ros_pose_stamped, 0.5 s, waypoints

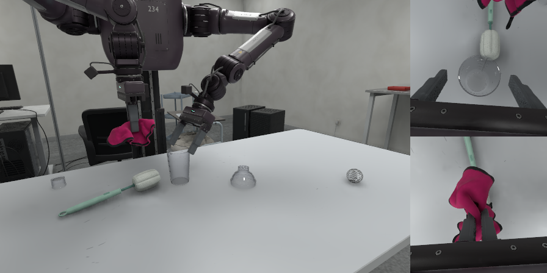R 383 -77 193, 0 0 -100, -98 -18 0, 8. L 366 57 118, 18 -58 -80, -95 -31 1, 100. Base. Camera 1036 -98 336, -91 31 -27, 33 94 -2
right_pose: {position: {x: 0.3826, y: -0.0769, z: 0.1926}, orientation: {x: 0.769, y: -0.639, z: 0.002, w: 0.001}}
right_gripper: {position: 0.0080}
left_pose: {position: {x: 0.3663, y: 0.0574, z: 0.1180}, orientation: {x: 0.768, y: -0.555, z: 0.257, w: 0.190}}
left_gripper: {position: 0.0998}
base: {forward: 0.0000, left: 0.0000, turn_left: 0.000}

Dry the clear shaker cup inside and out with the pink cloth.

right_pose: {position: {x: 0.3823, y: 0.0170, z: 0.1673}, orientation: {x: 0.768, y: -0.640, z: 0.003, w: -0.003}}
right_gripper: {position: 0.0042}
left_pose: {position: {x: 0.3700, y: 0.0509, z: 0.0620}, orientation: {x: 0.686, y: -0.495, z: 0.431, w: 0.314}}
base: {forward: 0.0001, left: 0.0001, turn_left: -0.001}
